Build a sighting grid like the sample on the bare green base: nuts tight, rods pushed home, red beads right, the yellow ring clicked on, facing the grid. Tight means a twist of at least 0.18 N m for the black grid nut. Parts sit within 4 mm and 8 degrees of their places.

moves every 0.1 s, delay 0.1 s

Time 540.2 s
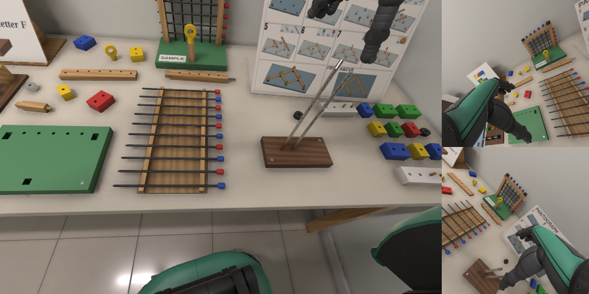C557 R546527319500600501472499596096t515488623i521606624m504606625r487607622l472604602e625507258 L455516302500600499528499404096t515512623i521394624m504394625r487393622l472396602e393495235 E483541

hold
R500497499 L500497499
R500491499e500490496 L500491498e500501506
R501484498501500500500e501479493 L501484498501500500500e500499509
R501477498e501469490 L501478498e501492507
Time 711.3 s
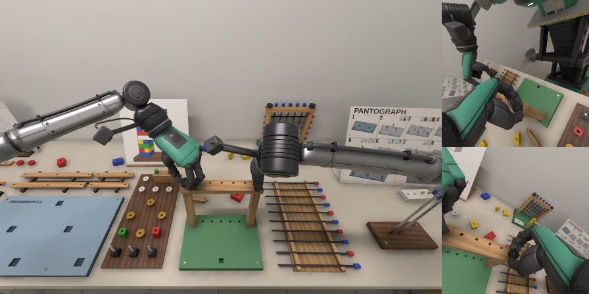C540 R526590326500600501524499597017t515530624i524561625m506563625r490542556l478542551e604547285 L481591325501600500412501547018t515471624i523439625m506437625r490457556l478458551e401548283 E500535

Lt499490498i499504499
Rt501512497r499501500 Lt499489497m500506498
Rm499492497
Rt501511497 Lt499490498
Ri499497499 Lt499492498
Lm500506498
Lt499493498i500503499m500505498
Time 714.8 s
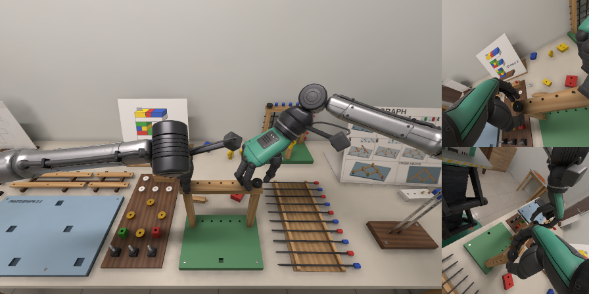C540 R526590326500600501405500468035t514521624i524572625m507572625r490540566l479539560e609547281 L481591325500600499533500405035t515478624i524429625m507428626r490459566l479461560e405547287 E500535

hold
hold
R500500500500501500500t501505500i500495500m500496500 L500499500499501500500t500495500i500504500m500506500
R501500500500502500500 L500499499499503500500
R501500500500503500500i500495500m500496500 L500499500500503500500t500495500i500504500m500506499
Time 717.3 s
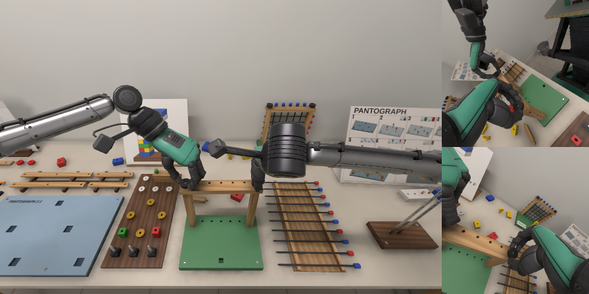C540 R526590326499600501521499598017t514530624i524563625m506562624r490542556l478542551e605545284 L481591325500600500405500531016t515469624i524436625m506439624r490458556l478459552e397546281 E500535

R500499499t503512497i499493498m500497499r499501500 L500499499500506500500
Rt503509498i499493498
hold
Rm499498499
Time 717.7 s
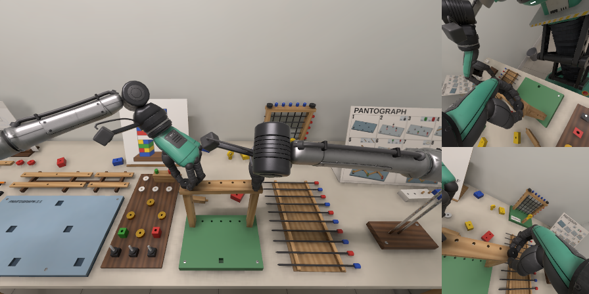C540 R526590326500600502534499594018t515530624i524563626m507563624r490543556l478542551e602546287 L481591325501600500410501544016t515469624i524436625m506439624r490457556l478458551e400547283 E500535

hold
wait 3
R500499500499495500500t501505499i499497499m500499500 L500498500500495500500t500492498i499505499m500504499
R500499500499487500500t499500500i500499500m501500500 L500498500500487500500t501500500i500501500m500501500
R501499500500472500500t500499500i500501500m500501500 L500498499500472500500t500501500i500499500m500499500
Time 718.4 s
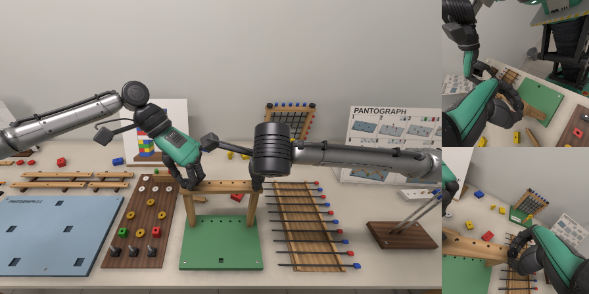C540 R526590326500600501531499595018t515530624i524563626m506562624r490543556l478542551e602546286 L481591325500600500409501542017t515469624i524436625m506438625r490457556l478458551e400547283 E500535

R500498499500460500500t500498500i500501500m500502500e531492473 L499498499500460500500t500501500i500498500m500499500e476492477
R500497498500453500500t500498500i500502500m499503500 L500497499500453500500t500501500i500497500m500498500
R500497498500451501500t500498500i500503500m500504500 L500497499500451500500t501502500i500497500m500497500
R501499499500450501500t500494500i500507500m500507501r500498503l501498502 L500499499500451500500t501507500i500493500m500492500r500500503l500501503
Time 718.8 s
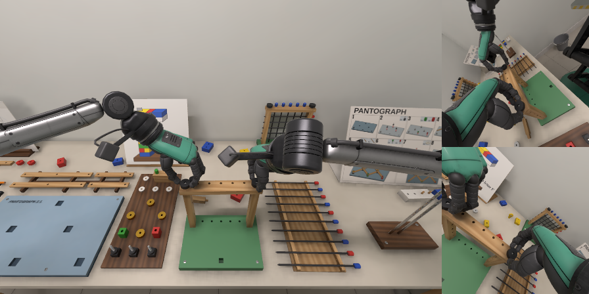C540 R526589326501600500482500598023t515527624i524565626m506564624r490543556l478542551e612544278 L481590326500600499400500493021t514471624i524433625m506437625r490457556l478458551e392544275 E500535

R501499500500451501500t500495500r500499503l501498503 L500500500500451500500i500495500r500501504
R500500501500451501500r500498506l501498506e507495491 L501500500500451500500i500498500r500502507l501502506
R500500501500451501500r500499504l500500504 L500499500501451500500
R500500501500451501500m501501500l500500503 L500499500501450500500i500501500r500500504l500500503
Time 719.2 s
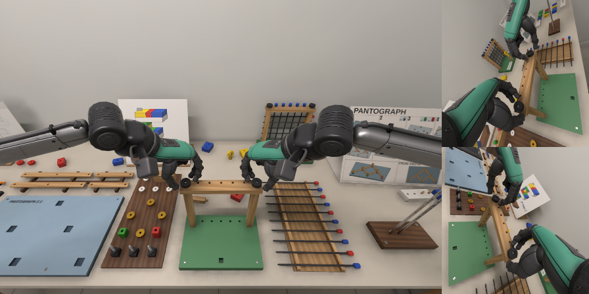C540 R526589326501600501424500564034t515522624i524572626m506571625r490542559l479540554e619542270 L481590325499600499427499431034t515478624i524428625m506429625r490459560l478460554e388542270 E500535

R500500500500451501500r500500502l500500502 L500500500500450500500r500500502l500500502e519502524
R500500501500451500500r500500502 L500500501500450500500r500500502l500500502
R500500501500452500500r500500502l500500502 L500501501500452501500l501501502
R499501501500459500500r500500502 L500502500500459501500r500500502
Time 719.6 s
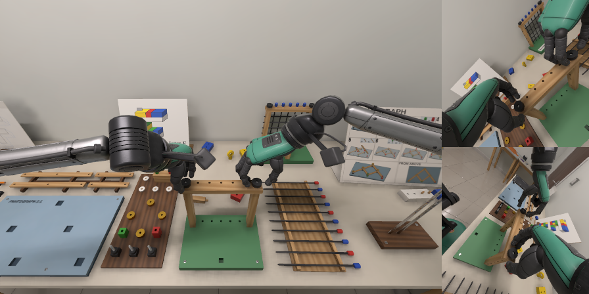C540 R526589327501600502400501501035t515522624i524572626m507572625r490541563l478539558e614544276 L481590325501600499488499401035t515478624i524429625m506429625r490459564l478461558e394543278 E500535

R500503500500469500500l501500501 L500503499500469501500e527503522
R500501499500482500500 L500502499499482501500
R500500499r500499501
hold
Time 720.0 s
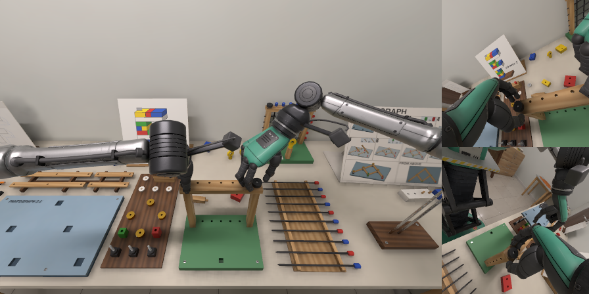C540 R526590326500600501410500457035t515522624i524572626m507572625r490541565l479539559e607546283 L481591325500600499533499405035t515478624i524429625m506429625r490459566l479461559e404545287 E500535

hold
R499500499t500503500i500496500m500497500 L499500500500501501500t500498500i500502500m500502500
R499500499500501500500t500505500i500493500m500495500 L499500500500502501500t500492500i500508500m500508500
R500499499500502500500t500505500m500495500 L500500500500503500500t500498500i500501500m500501500
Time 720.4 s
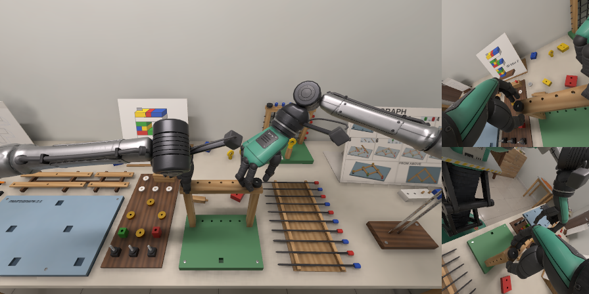C540 R526590326500600501410500456034t515522624i524572626m507571625r490540566l479539559e606547283 L481591325500600499533499406034t515478624i524429625m506429625r490459566l479461559e405545287 E500535

R500499499500503500500t500505500i500493500m500495500e503496498 L500500500500504500500t500492499i499503499m500503499r500500499l500500499
R500499499500506500500t500504500m500495500 L500499500500507500500t500498500i500503500m500503500r500501500l500500501
R500500500500511500500t500504500m500495500 L500499500500512500500t500497500i500504500l500500501
R500500500500519500500t500503499i500497499m500499499 L500499500500521500500t500498501l500500501
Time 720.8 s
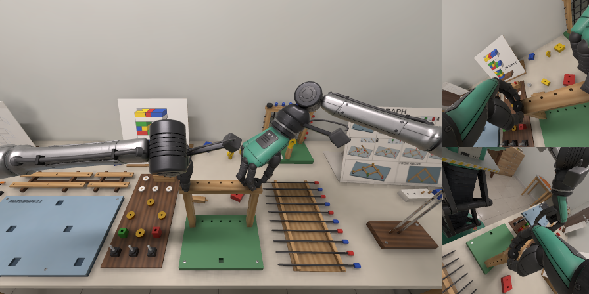C540 R526590326500600501408500461021t515528625i524564626m507565625r490540566l479539559e607545282 L481591325499600499527499404023t515471624i523433625m506433625r490459566l479461559e403544286 E500535

R500500499500526500500t501510497i499494498m499496498r500501498l500500498 L500500499500529499500t500499500i499500500m501500500
R501500499500533500500t502517495i499491497m499493497r500500497 L500500499500537499500t501492498i499503499m500503499r500499498l500499498
R500500500500537501500t502515495l501500497 L499500499500542499500t501485495i499507498m500507497r500500497l501500497e473495471
R500500500500539501500t502512497i499494498r500500497 L499500500500544499500t501482494i499509497m499509496
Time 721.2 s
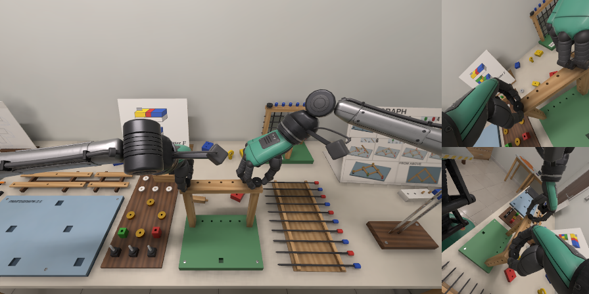C540 R526590326500600501400501494017t514530624i524560625m506564625r490540564l479539558e613545276 L481591325499600499489499401020t516471624i523435625m506435625r490460566l478461560e395544279 E500535

R500500500500540500500r500500497l501501498 L500500500500545499500r500500497l501499497
R500500500500540500500m500492497l500500498 L500500500500545499500i499509497m500510496r500500497l501500497
R501500500500540500500t502513496i499494498r500500497l500500498e505493494 L500499501500545499500t499483495i499509498
R501500500500540500500t502511497m500493497l500500498 L500499501500545499500r500500497l500500498
